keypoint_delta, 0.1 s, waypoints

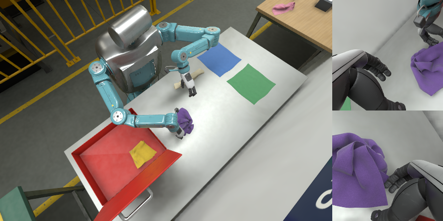R 13 995 268, -34 91 25, 73 42 -54, 50, tips 15 15 124, 21 79 125, 4 80 125. L 93 835 479, 0 100 -1, -60 0 80, 60, tips 15 -9 124, 21 -84 125, 4 -84 126. Base. Camera 1039, -4 92 39, 100 4 0

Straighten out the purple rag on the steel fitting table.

R498506502496498502503502497t500500500i500500500m500500500 L500500500497500504503500496t500500500i500500500m500500499 B500500500
